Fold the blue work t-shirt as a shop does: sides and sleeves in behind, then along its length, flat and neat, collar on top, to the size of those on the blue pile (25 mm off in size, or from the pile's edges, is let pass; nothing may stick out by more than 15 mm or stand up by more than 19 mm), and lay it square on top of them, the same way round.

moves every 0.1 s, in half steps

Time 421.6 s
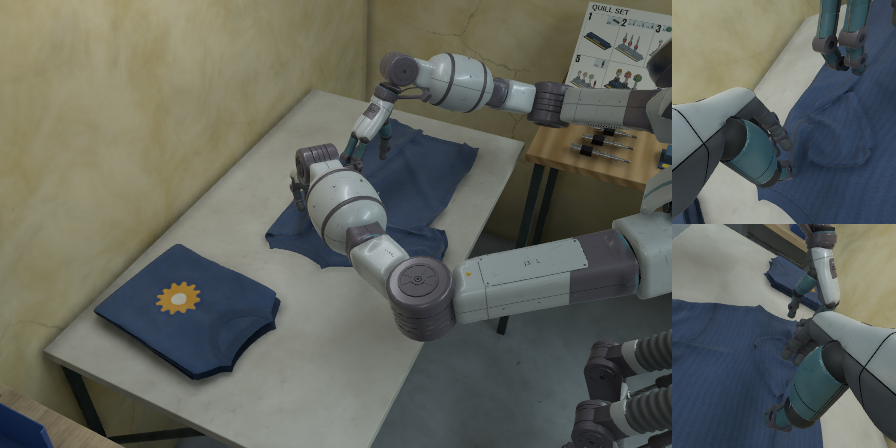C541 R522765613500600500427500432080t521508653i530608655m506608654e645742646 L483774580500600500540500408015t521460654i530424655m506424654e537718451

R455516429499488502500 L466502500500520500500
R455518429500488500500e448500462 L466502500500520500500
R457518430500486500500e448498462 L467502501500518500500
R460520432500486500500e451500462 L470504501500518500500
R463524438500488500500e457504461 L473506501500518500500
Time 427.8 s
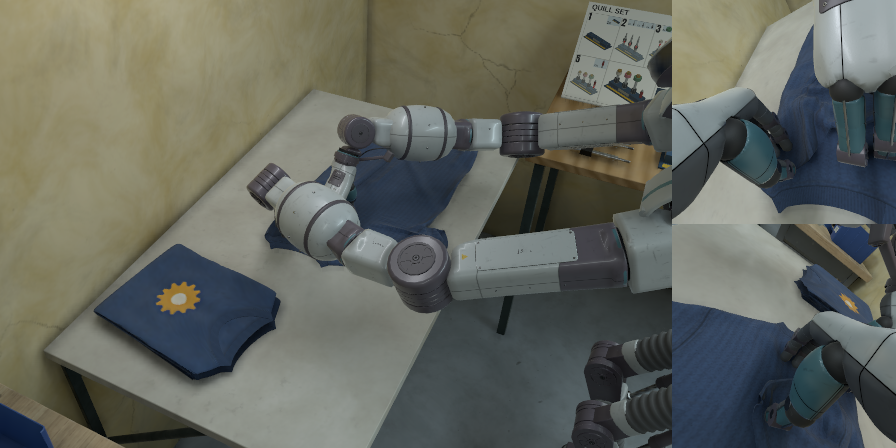C541 R501791581500600500444500417073t521510653i530604655m506604654e622749621 L467790581500600500506500400015t521460654i530424655m506424654e540725472

L483504504
Rt500501500 L485504506
L486506504
L486504504
L483504504500498500500i499500500
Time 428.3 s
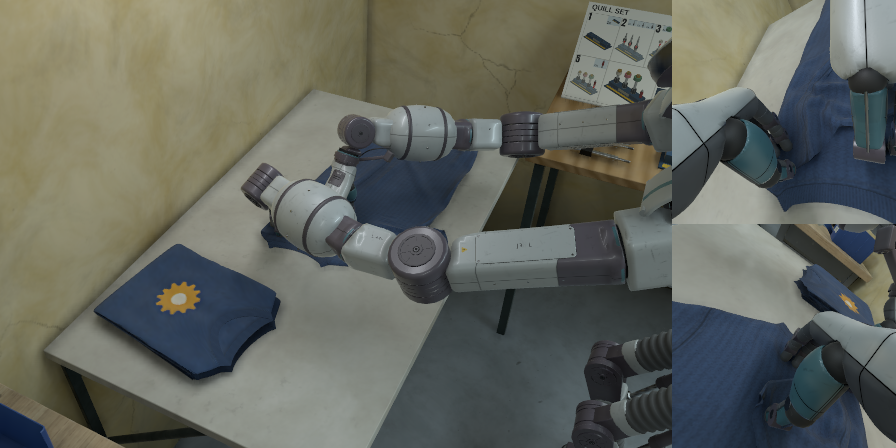C541 R501791581500600500444500417073t521510653i530604655m506604654e622749621 L464791582500600500506500400015t521460654i530425655m506425654e541725478

R500512500 L483504504
L483504504
L483502504i500499500
L485504506
L485504506t500499499m500499501
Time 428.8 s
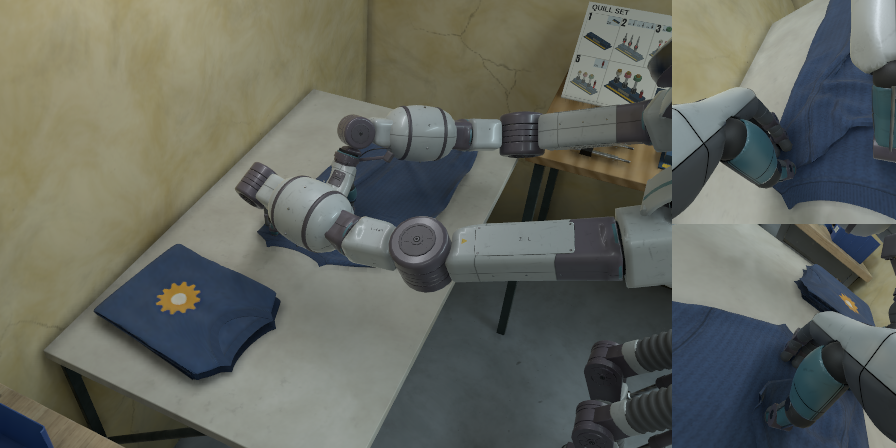C541 R501791581500600500444500417073t521510653i530604655m506604654e622749621 L460791584500600500507500400015t521460654i529425654m506425654e541723484

L486504504500500500500
L489502504
L492504504
Lt500501500
hold
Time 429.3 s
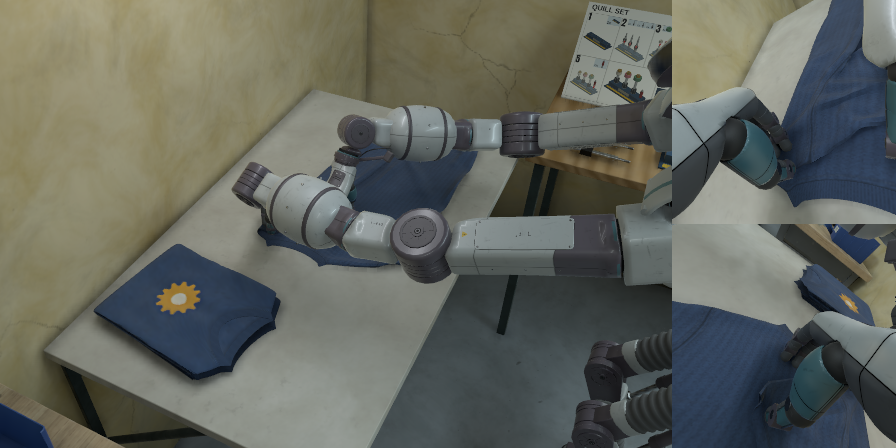C541 R501791581500600500444500417073t521510653i530604655m506604654e622749621 L458791584500600500507500400015t521460653i530425654m506425655e542722488

L497504500m499499500
hold
Li501499500
hold
R500510500t501503500 L499502502t500502501i501496501m500496501
R500498500t501508500i500496500m500498500 L499492502t500506501i500492501m500491501
R502484501t501515500i500492500m500495500 L499478502t500509500i500488500m500487500
R500462503t501519498i500489499m500493499 L498458499t500508500i499489500m501488500
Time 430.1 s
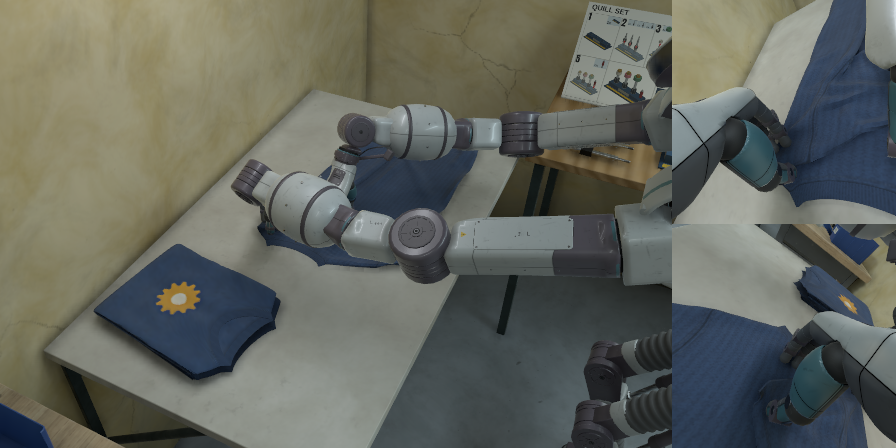C541 R501790581500600500444500417059t522520653i530599655m506601654e622749622 L458788584500600500507500400031t521466653i530415655m505414655e542722487

R502444504497502500500t501517498i500489499m500492499 L500444497i500496500m501496500
R505436504497506500500t501514497i500489498m500491499 L502438494i500501500m500502500
R509442508500508500500t499494501i500501500m500501501 L507444495500498500500
R507464511500508500500t499494502i500500501m500500501 L505466494
Rt499497502i500499501m500498501 Lm500501500
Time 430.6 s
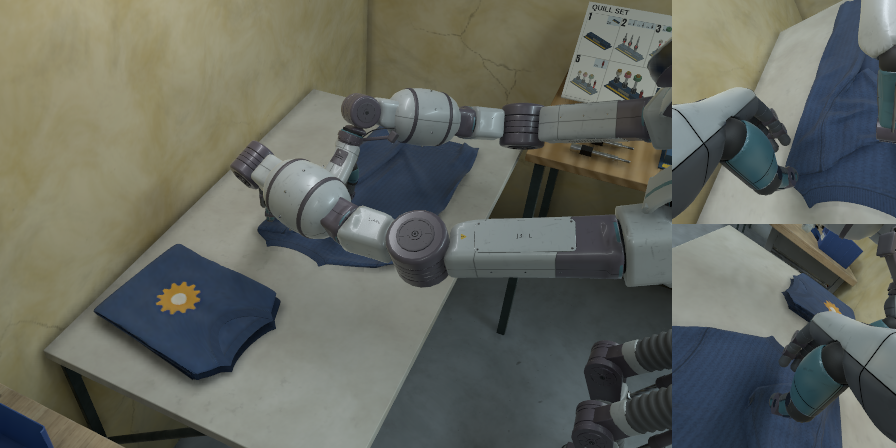C541 R503777582500600499440499420046t522527653i530591654m506595654e623745625 L459776583500600500508500400035t521470653i530414655m505414655e539717481

Rt500502501i500497501m500493501
R498502499t500503500i500496500m500495500
Rt500502500i500497500m500495500
Rt500504499m500499499
R503498503t500501500m500498500 L501498498
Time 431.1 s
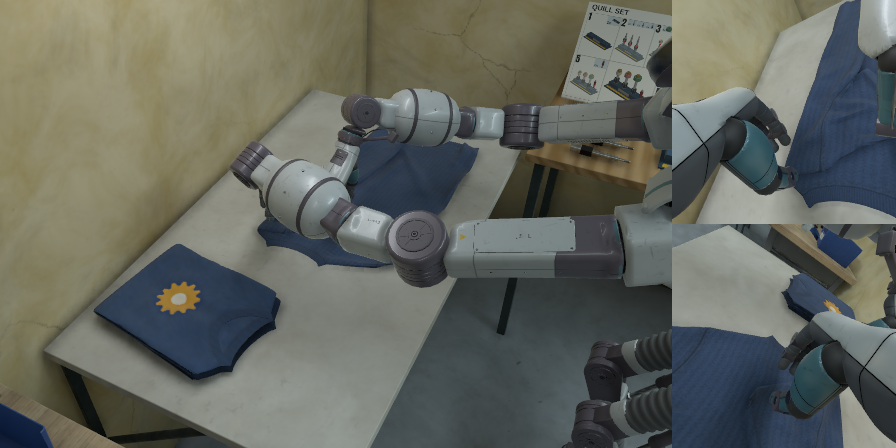C541 R503777582500600499440499420036t522531653i530586655m506588654e623745625 L459776583500600500508500400035t521470653i530414655m506414655e539717481

R505494512500502500500t500502500i500498500m500499500 L506494492
R510488522500506500500t500507499i500495499m500497500 L510488485
R517480535500510500500t500499500i500501500m500499500 L518480473500498500500
R527472546500512500500i500502500m500499500 L525472467
R534466560500514500500 L533466457500496500500
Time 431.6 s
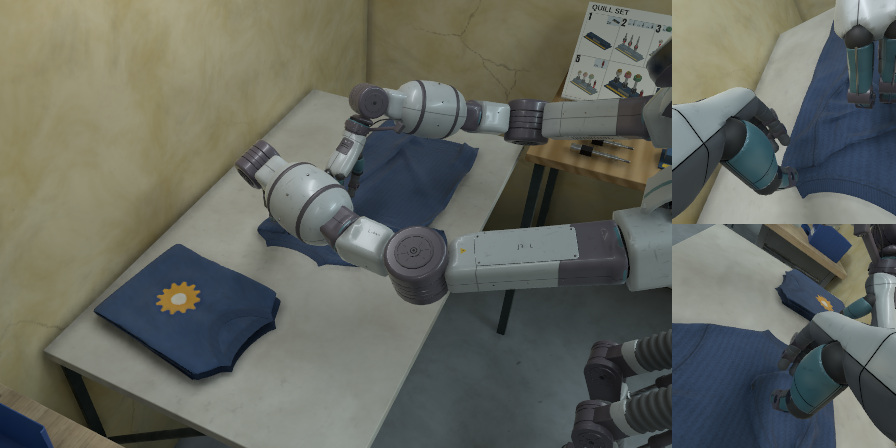C541 R506773589500600499435499424033t522533653i530585654m506586654e627745630 L462772578500600500509500400035t521470653i530414655m506414655e538718471

R540464565500516500500 L539462457
R543462567501518498500 L541464454
R543462567501518498500 L543466455501498498500e497488419
R543466564500516500500 L544468456501496498500e500488422
R544470566500516500500 L546468458500496497500
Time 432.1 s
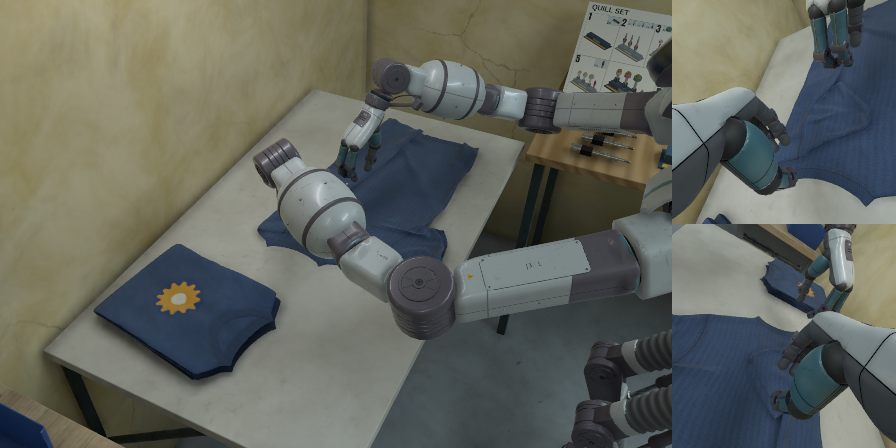C541 R517763607499600500424499435035t522531653i530586654m506586654e639743641 L473763566499600500512501401035t521470653i530414655m506414655e537716449

R545474564498516499500 L549474460500498497500
R545476564500518497500e553488539 L549478463498498499500
R547480563501518498500e556488539 L551484464498496499500
R548482561501516498500e557490535 L554486464
R548490561500516500500e558494530 L555490465501498498500
